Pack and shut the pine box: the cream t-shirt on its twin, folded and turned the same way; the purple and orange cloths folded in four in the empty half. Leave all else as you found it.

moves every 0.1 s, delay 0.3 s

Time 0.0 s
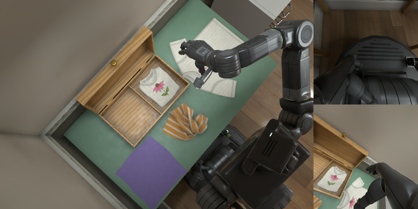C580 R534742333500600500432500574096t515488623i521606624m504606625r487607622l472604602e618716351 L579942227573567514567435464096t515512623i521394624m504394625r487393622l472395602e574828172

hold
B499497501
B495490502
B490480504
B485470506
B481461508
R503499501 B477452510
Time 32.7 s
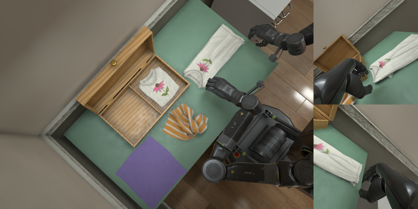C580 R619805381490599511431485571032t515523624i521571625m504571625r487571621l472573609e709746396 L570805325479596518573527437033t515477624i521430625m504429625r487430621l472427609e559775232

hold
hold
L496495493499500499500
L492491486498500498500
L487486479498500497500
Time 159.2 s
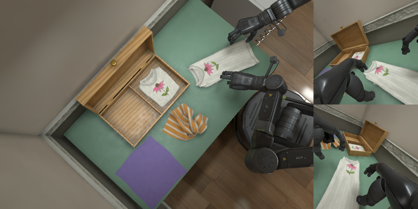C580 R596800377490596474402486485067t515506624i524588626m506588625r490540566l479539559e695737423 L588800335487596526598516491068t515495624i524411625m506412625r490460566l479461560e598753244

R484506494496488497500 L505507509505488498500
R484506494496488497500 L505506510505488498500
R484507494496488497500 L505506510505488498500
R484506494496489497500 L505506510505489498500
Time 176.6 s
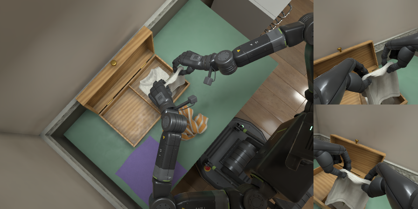C580 R522772331461590478420479556002t514539624i517556625m506555625r490542556l478542551e633710352 L509772316516589542567521429001t520460623i522441625m504447623r490457556l478458551e507752202

hold
hold
R501499500
hold
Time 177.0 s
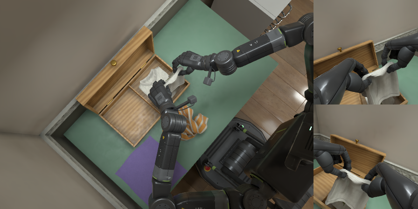C580 R523772331461590478420479556002t514539624i517556625m506555625r490542556l478542551e633710352 L509772316516589542567521429001t520460623i522441625m504447623r490457556l478458551e507752202

hold
hold
hold
hold
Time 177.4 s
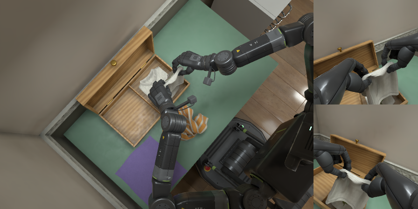C580 R522772331461590478420479556002t513539624i517556625m506555625r490542556l478542551e633710352 L509772316516589542567521429001t520460623i522441625m504447623r490457556l478458551e507752202

hold
hold
hold
hold
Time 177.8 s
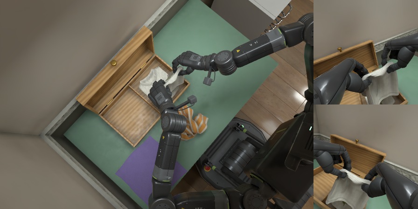C580 R522772331461590478420479556002t513539624i517556625m506555625r490542556l478542551e633710352 L509772316516589542567521429001t520460623i522441625m504447623r490457556l478458551e507752202

hold
hold
hold
hold
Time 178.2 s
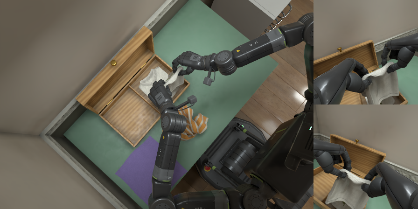C580 R522772331461590478420479556002t513539624i517556625m506555625r490542556l478542551e633710352 L509772316516589542567521429001t520460623i522441625m504447623r490457556l478458551e507752202

hold
hold
hold
hold
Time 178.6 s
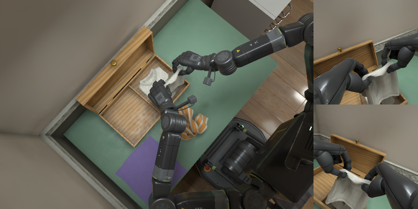C580 R522772331461590478420479556002t513539624i517556625m506555625r490542556l478542551e633710352 L509772316516589542567521429001t520460623i522441625m504447623r490457556l478458551e507752202

hold
hold
R499499501501500501500 L499499501501500501500
R496499503502500503500 L496499503503500502500
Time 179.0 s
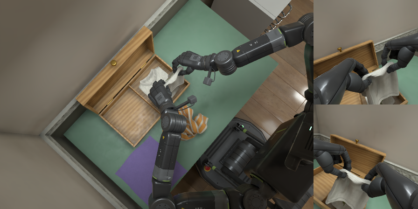C580 R522772331461590478420479556002t513539624i517556625m506555625r490542556l478542551e633710352 L509772316516589542567521429001t520460623i522441625m504447623r490457556l478458551e507752202

R493500505503500505500 L492500504504500504500
R491500507504500506500 L491500505505500505500
R490500508505500507500 L489500507506500506500
R489500508505500508500 L487500508507500506500
R487500509505501508500 L486501508507500507500
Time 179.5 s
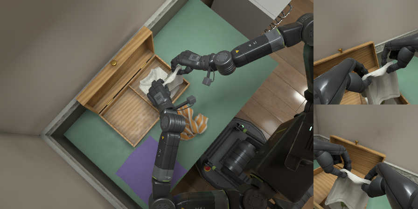C580 R520772333457588481421474555002t514539624i517556625m506555625r490542556l478542551e631713354 L507772317513588545567526430001t520460623i522441625m504447623r490457556l478458551e507754201

R485500510506501509500 L485501509508500507500
R485501510507500509500e491521507 L484501509508500507500
R485502511507500510500e492522507 L484501510508500508500
R484504512506500510500 L484503511509500508500
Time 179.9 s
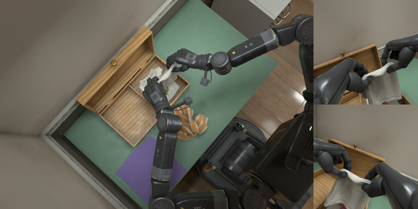C580 R514773336449585487424462553002t514539624i517556625m506555625r490542556l478542551e628720357 L501773321505585553564538433001t520460623i522441625m504447623r490457556l478458551e507758201

R484507512506500509500 L483506512509500508500
R484509513506500509500 L482508512508500507500
R484508512506500508500 L484508511507499507500i498520492
R486508511505501508500 L486508510507499506500
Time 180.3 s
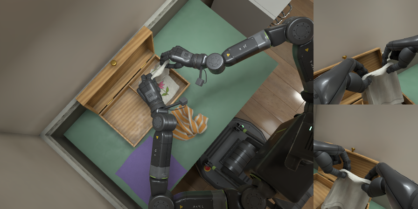C580 R507774341438578494430448549001t514539624i517556625m506555625r490542556l478542551e625730359 L493774325497578562559552438000t520459623i522441626m504447623r490457556l478458551e507763202

R488506509505501507500 L488507509506500505500
R491506508504500506500e493518500 L490505507505500504500
R494504506503500504500e496513500 L493503505504500504500
R497501504e497509500 L497501503
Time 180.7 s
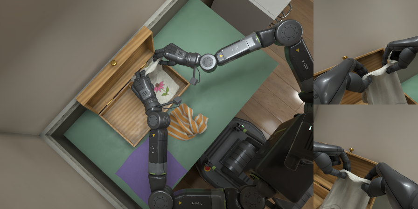C580 R500778346430572500436438545001t514539624i517556625m506555625r490542556l478542551e621741360 L486778330490571569554563443000t521459623i522441626m504447623r490457556l478458551e508770205

R500500501e498505500 L499499501
R501498500500500501500e500501500
R502498500
hold
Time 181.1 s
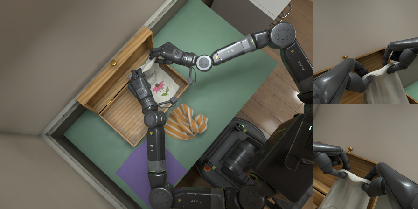C580 R496779348427568502439434543001t514539624i517556625m506555625r490542556l478542551e620744360 L483779332487568572551567446000t521459623i522440626m504447623r490457556l478458551e508773206

hold
hold
hold
hold
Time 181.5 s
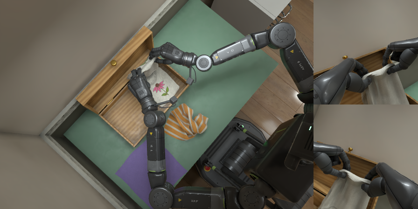C580 R497779348427568502439433543001t514539624i517556625m506555625r490542556l478542551e620744360 L483779332487568572551567446000t521459623i522440626m504447623r490457556l478458551e508773206

hold
hold
hold
hold
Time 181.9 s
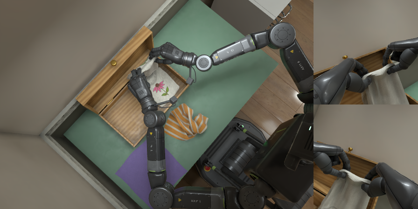C580 R497779348427568502439433543001t514539624i517557626m506555625r490542556l478542551e620744360 L483779332487568572551567446000t521459623i522440626m504447623r490457556l478458551e508773206

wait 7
R500501502 L499501501
R497503504 L497503503
R495504506 L495505506e500499507
R495504506 L495505507
R495506507 L494505507
R495507507 L494506506
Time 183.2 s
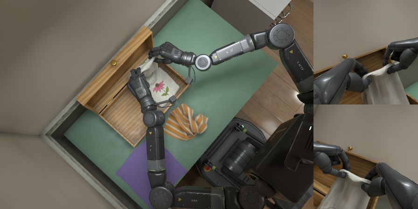C580 R495781349427568502439433543001t514539624i517557626m506555625r490542556l478542551e619745360 L482781334487568572551567446000t521459623i522440626m504447623r490457556l478458551e508773208

R496508506 L496508504
R498510503 L498510502
R501512500 L501512500
R504512498e499509500 L503512498
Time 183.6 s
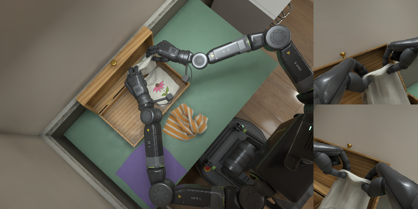C580 R492784352427568502439433543001t514539624i517557626m506555625r490542556l478542551e617749359 L479784336487568572551567446000t521459623i522440626m504447623r490457556l478458551e509774210

R508509495e503506502 L508509494
R512505491e505502503 L512505490
R515503488e506501504 L514503488
R516502488 L515501487
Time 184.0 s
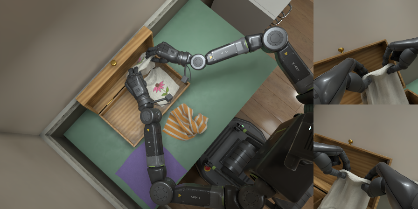C580 R493789351427568502439433543001t514539624i517557626m506555625r490542556l478542551e617752360 L480789336487568572551567446000t521459623i522440626m504447623r490457556l478458551e510778210

R515503488 L515503487
R515503488 L515503487
R515503487 L515503488
R516503487e506500503 L515503487
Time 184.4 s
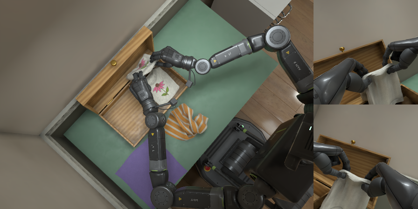C580 R499790346427568502439433543001t514539624i517557626m506555625r490542556l478542551e620752362 L485790331487568572551567446000t521459623i522440626m504447623r490457556l478458551e511782204

R516504487e505500503 L516504487
R515505488e505502503 L515505487
R515508488499500499500e505505503 L515507488499500499500
R514507488e504504502 L514506488
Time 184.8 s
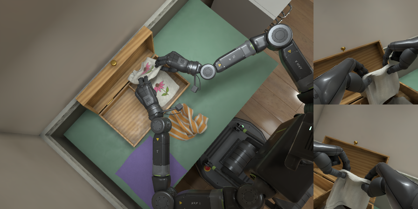C580 R504792341427568502439433543001t514539624i517557626m506555625r490542556l478542551e623753363 L491792326487568572551567446000t521459623i522440626m504447623r490457556l478458551e512784199

R514508489499500499500e504503502 L514509488498500499500
R514510489499500498500 L513510489498500498500
R513510490498500497500 L512510490497500497500
R512511490497500496500 L512511490497500497500e500498492
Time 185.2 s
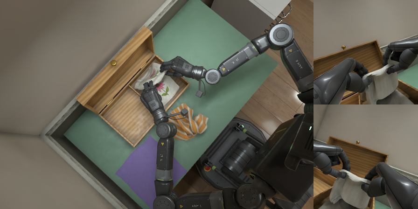C580 R510796337427569501438434544001t514539624i517557626m506555625r490542556l478542551e624754364 L497796321488569571552566445000t521459623i522441626m504447623r490457556l478458551e513787195

R511511491497500496500 L511511490497500497500
R511511491497500496500 L511511491497500497500
R510512492497500496500 L510511492496500496500
R510513493497500496500e500500500 L509512493495500496500
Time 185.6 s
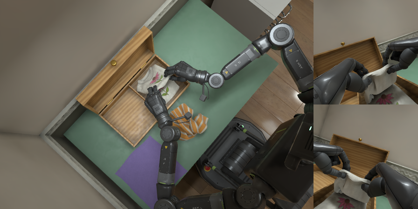C580 R514800333431572499435439546001t514539624i517557625m506555625r490542556l478542551e625755365 L501801317490572569555562443000t521459623i522441626m504447623r490457556l478458551e514787191

R509513494497500496500 L508512494495500496500
R508511494496500495500 L508512494496500497500
R507511495496500495500 L507512495496500497500
R506510495497500496500 L506511495496500496500
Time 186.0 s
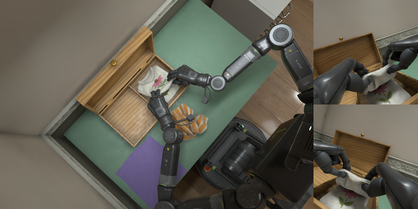C580 R518806330435576496432444548001t514539624i517556625m506555625r490542556l478542551e625756365 L505806314495576564558555440000t521459623i522441626m504447623r490457556l478458551e514786190

R505510496497500496500 L505509496496501496500
R504509497497500496500 L504508497496501496500
R504508498497500496500 L503507497496500497500t500469483
R504507498497500496500 L503507497496500497500
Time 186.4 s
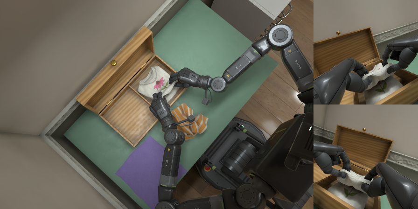C580 R520811327440580492429451550001t514539624i517556625m506555625r490542556l478542551e625757364 L507811312499580560560549437000t521459623i522441626m504447623r490457556l478458551e514786189

R504506498497500496500e498496499 L504507498497500497500
R503505498498500497500e498496499 L503505498497500498500
L502503499
hold
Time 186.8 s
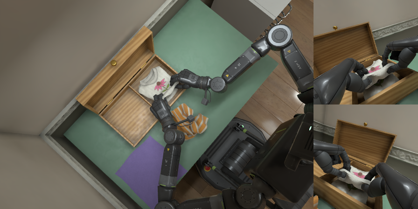C580 R522815326445583489426458552001t514539624i517556625m506555625r490542556l478542551e625757364 L508814311503583556562543434000t521459623i522441626m504447623r490457556l478458551e514785189

hold
hold
hold
hold
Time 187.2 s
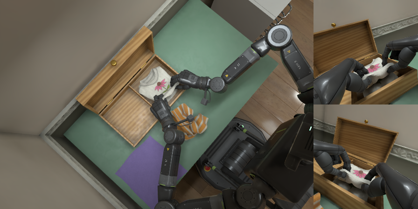C580 R522816326446583488425459552001t514539624i517556625m506555625r490542556l478542551e624756364 L508816311503583555563541434000t521459623i522441626m504447623r490457556l478458551e514785189

L502499500
R502498501
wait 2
R501499500
hold
Rt506534482m499483490r500501500 L501499500t499469484
R501500501499500499500t504524489i504488495m500490494r500500502l500499501 L501500500499500499500t498479490i499513494m502506496r500500502l500501501
R501501501t502503497i505501499m500503498r500499504l501499503 L500501501t496499498i501501498m502494500r500501504l501502503
R501501501499500499500t500488501i505510500m500512500r500498508l501497506 L500501501499500499500t494513501i501492500m502486502r500501506l501502507
Rt499485501i503512500m499512500l501498507 Lt494516501i500491500m501486502l501501504
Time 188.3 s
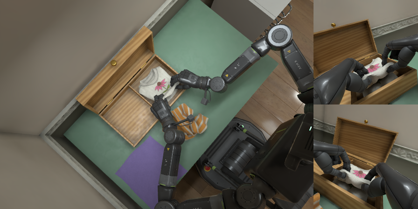C580 R522815326446583488425459552002t514539624i517556625m506555625r490543556l478542551e624756364 L509816311504583555563541434000t521459623i522441626m504447623r490457556l478458551e514785189

Rt499485501i503511500m500511501r500499505 Lt495516501i500491500m501489501
Rt500494500i501504500m500504500r500500502l500500502 Lt498507501i500497500m500497500r500500502l500500502
Rt500499500m501500500r500500501l500500501 Lt500501500
R501498499i499499500m500498500 L502497499t501498500r500500502
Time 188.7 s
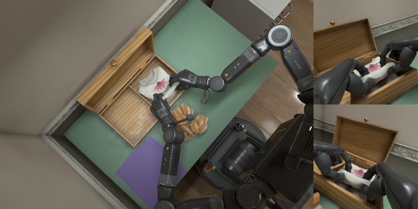C580 R522816327447584487425461553024t515528624i523567625m506567625r490541564l479539558e624756364 L508817311505584554563539433025t515472624i523433625m506432625r490458562l479460557e514785190

R503493498t500501500m500499500 L503493498m500501500l501500501
R505488497i500499500 L504488496r500501501
R508485496 L506485494
R509486496 L506485492r500501501l500500501
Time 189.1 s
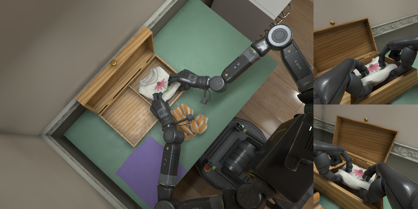C580 R522816327447584487425461553029t515524624i524569625m507569625r490541566l479539559e624756364 L509816311505584554563539433029t515475624i524431625m506431625r490458564l478461559e514785189

R510485495e505487502 L507485491
R511484496 L507484491
R513483497501501499500 L505483489499499501500
R514483499502501497500 L504482488497499501500e497485493
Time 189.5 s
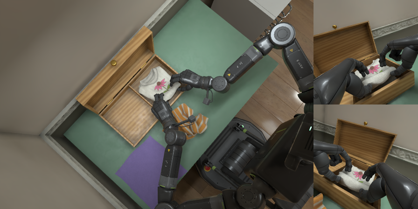C580 R525811325447584487425461553029t515525624i524568625m506568625r490541566l479539559e626752365 L510811308505584554563539433029t515475624i524431625m506432625r490460566l479461559e513782187

R514482501502501497500 L502482487496498502500e497483493
R514482503503502496500 L500481487496498503500
R514481503503502496500 L500481487496498503500
R514481502503502496500e508477499 L500481486496499502500
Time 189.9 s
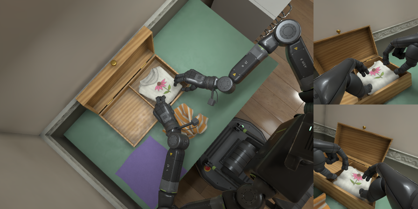C580 R529805324449585489424461553029t515525624i524568625m506569625r490541566l479539559e629746366 L512805304503585552564538433029t515475624i524431625m506432625r490460566l478461560e513777184

R514482502503502496500e507478498 L500482487495499502500
R514482502503502496500e507477497 L500482487496498503500
R513483502503502496500 L500483488496498503500
R512482503503501497500 L500482488496498503500
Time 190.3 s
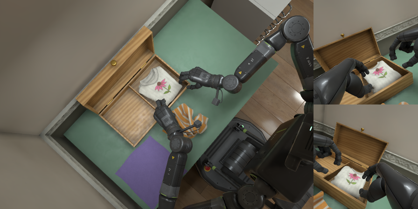C580 R535798326453588494424463554029t515525624i524568625m506569625r490541566l479539559e632737365 L511798298499588547564537433029t515475624i524431625m506432625r490460566l478461560e512772181

R512485502503501497500 L501485489496499502500
R511486502502501497500 L501486491497499502500
R510488501502501497500 L500488492497499502500
R508490501501501498500 L500490493
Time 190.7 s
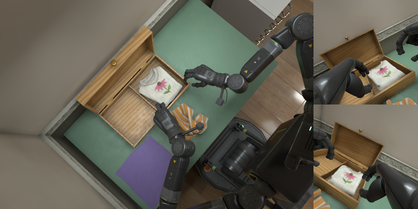C580 R540791327457590499423465554029t515525624i524568625m506569625r490541566l479539559e636730364 L511791293494591542564536432029t515475624i524431625m506432625r490460566l478461560e512768179

R505493501501501499500 L501493496499499501500
R503497501
hold
L501499500
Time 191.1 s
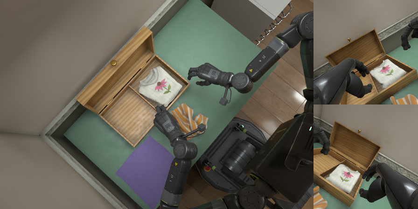C580 R543787328460592502423466554029t515525624i524568625m506569625r490541566l479539559e638727364 L510787290492592539565535432029t515475624i524431625m506432625r490460566l478461560e512766178

hold
R499499498500501500500t500499500i500502500m500502500 L499499499499501500500t500502500i500498500m500498500
R495500496499502499500 L494500499498501500500
R490501493498504499500 L487501499497502500500
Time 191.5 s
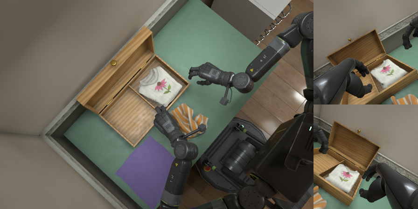C580 R543787328461592502423466554029t515525624i524568625m506569625r490541566l479539559e638727364 L510787290492592539565535432029t515475624i524431625m506432625r490460566l478461560e512766178

R486502491498505498500e477497490 L482502498496503500500
R483503489497506498500e472496486 L479502498495504500500
R481502487497507497500 L476503497495504501500
R480503486497508497500 L474503497494504501500
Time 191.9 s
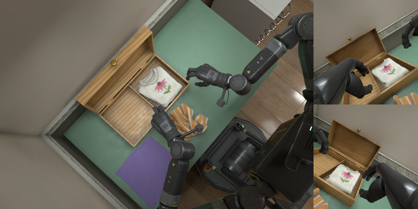C580 R540788325463593502425469558031t515524624i524570625m507570625r490541566l479539559e632726361 L506788289493593535563532429032t515477624i524430625m506430625r490460566l478461560e513765177

R478504485496509497500 L471504496494505501500
R476504484496509497500 L470503497493505501500
R476504483496509497500e467502476 L469504497493505500500
R476504484496509497500 L470504498493505500500e496496509
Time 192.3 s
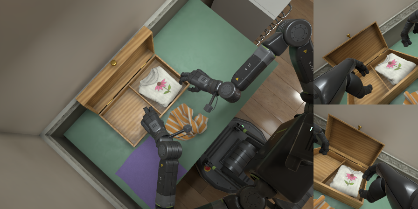C580 R531790320467594502431475568031t515524624i524570625m507570625r490541566l479539559e619726354 L495790287494596528558526423033t515477624i524429625m506430625r490460566l478461560e513764177

R476504484496509497500 L469504497493505501500
R477503485496509497500 L470502497494505501500
R478504485496508497500 L473503497494505501500
R480503487497508497500 L475502498494505501500
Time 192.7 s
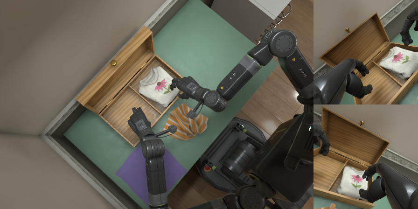C580 R521792313472596500439482577031t515524624i524570625m507570625r490541566l479539559e607727345 L482792286496598519552518417033t515477624i524429625m506430625r490460566l478461560e511762180

R482502488497507498500e479518482 L477502498494504501500
R486502490497506498500e483521487 L481502498496503501500
R489502492498504499500e487519490 L486501498497502501500
R494502495499503499500 L492501499
